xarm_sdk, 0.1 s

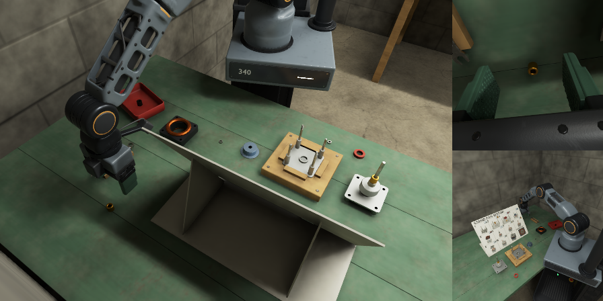R 566 -291 877, 1 -1 -100, 41 91 0, 70. Base. Camera 967 16 1465, -66 -10 -74, -16 99 1
arm.set_servo_cartesian([565.5, -290.6, 877.4, -179.8, 0.5, 155.9])
arm.set_gripper_position(637)
base.move(0.0, 0.0, 0.0)

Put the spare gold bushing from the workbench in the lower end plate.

arm.set_servo_cartesian([567.5, -290.8, 876.3, -179.9, 0.5, 155.9])
arm.set_gripper_position(276)
